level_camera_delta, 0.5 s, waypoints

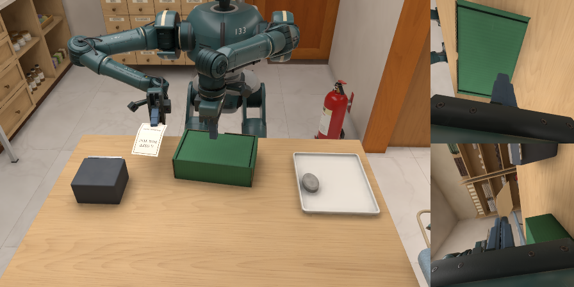R -191 609 861, 6 0 -100, -1 100 0, 0. L -17 589 784, 0 100 0, -21 0 -98, 0. Base. Camera 742, -1 62 78, 100 2 0

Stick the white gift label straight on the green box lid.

R626503507500502500501 L500500500500500500500
